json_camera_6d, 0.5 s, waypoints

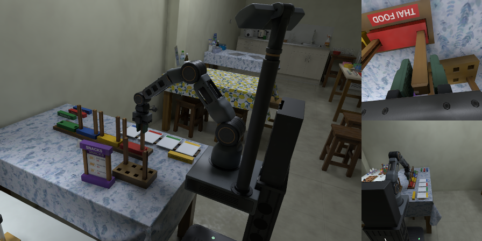R -215 50 1424, -7 91 42, 90 24 -36, 28. Base. Camera 839, 8 -90 -42
{"arm": {"position": [-0.215, 0.050, 1.424], "rotation": [0.423, -0.351, 0.835, 0.903, 0.239, -0.357], "gripper": 0.028}, "base": [0.000, 0.000, 0.000]}

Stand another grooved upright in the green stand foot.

{"arm": {"position": [-0.213, 0.029, 1.414], "rotation": [0.423, -0.351, 0.835, 0.903, 0.240, -0.356], "gripper": 0.028}, "base": [0.000, 0.000, 0.000]}
